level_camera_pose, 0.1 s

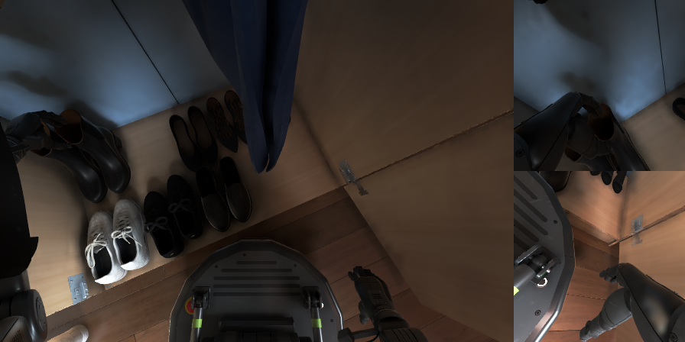R 289 700 -198, 13 93 -34, -1 34 94, 96, tips 15 -12 123, 21 104 125, 4 106 125, -13 106 122, -28 102 104. L -546 585 249, 7 98 21, 33 17 -93, 52, tips 15 -13 125, 24 -81 126, 6 -79 126, -10 -39 70, -21 -39 61. Base. Head 0 46. Camera 871, 0 97 23, 100 0 0
R572675201513593466499534594096t500500500i500500500m500500500r500500500l500500500 L363646312507598521533517407052t500500500i500500500m500500500r500500500l500500500 B500500500 E500500

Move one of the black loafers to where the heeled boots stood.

Ri500501500l500502499 L363646312507598521533517407095t500525498i497478499m498476500r495457553l497477546
